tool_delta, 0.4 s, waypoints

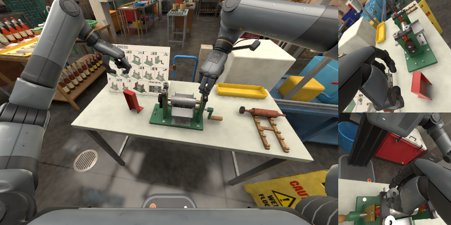R 159 283 372, 0 100 1, -64 0 -77, 17, tips 16 30 123, 25 64 125, 6 64 124, -14 43 56. L -227 274 482, 0 100 -1, -99 0 -12, 17, tips 17 -23 108, 26 -70 109, 6 -44 75, -13 -40 67. Base. Head 0 49. Camera 1312, 0 75 66, 100 0 0

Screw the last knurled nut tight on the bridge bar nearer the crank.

R500501503500500500486t501511497i500494498m500495498r500500500 L500500500500500500501t500500500i501500500m500501500r500500500 B500500500 E503500
